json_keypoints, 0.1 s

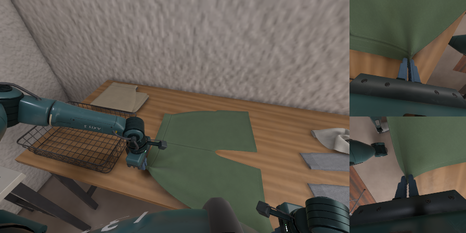R 256 -237 855, 1 0 -100, 100 -1 1, 7. L 380 217 842, -2 0 -100, -100 -1 2, 5. Base. Head 14 43. Camera 111 20 1395, 71 18 -68, 25 -97 0
{"right": {"points": [254.6, -237.1, 975.1, 242.4, -237.0, 855.0, 269.4, -237.2, 855.3]}, "left": {"points": [381.4, 217.0, 962.1, 366.8, 217.1, 842.3, 392.3, 217.3, 842.0]}, "base": [0.0, 0.0, 0.000], "head": [0.248, 0.750]}

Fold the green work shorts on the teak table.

{"right": {"points": [253.8, -237.2, 975.3, 241.5, -237.3, 855.2, 268.8, -237.5, 855.5]}, "left": {"points": [380.7, 217.3, 962.2, 365.7, 217.5, 842.4, 392.4, 217.8, 842.0]}, "base": [-52.9, 0.0, 0.000], "head": [0.247, 0.753]}
